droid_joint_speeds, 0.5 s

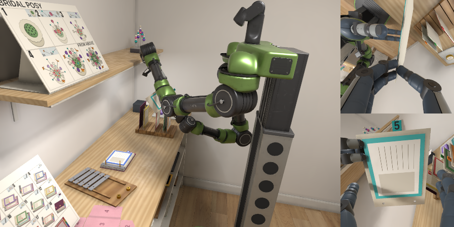R joints -25 -24 135 -121 -44 -128, 448 -274 305, 64 -76 8, -40 -42 -81, 126, tips 0 -81 142, 12 79 144, -12 80 144. L joints -43 63 75 33 -104 -162, 453 -300 398, -51 -20 -84, 54 -83 -14, 0, tips 0 7 144, 12 -6 146, -12 -5 145. Torso joints 564. Base. Camera 155 1094 760, 17 -92 -36, -98 -20 6

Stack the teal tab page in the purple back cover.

[0.20, 0.06, -0.03, -0.01, 0.17, 0.11, 0.00, 0.000, 0.000, 0.000, 0.000, 0.000, 0.000, 0.000, 0.000, 0.000, 0.00, 0.00, 0.00, 0.00, 0.00, 0.00, 1.00, 0.000, 0.000, 0.000, 0.000, 0.000, 0.000, 0.000, 0.000, 0.000, 0.000, 0.000, 0.000, 0.000]
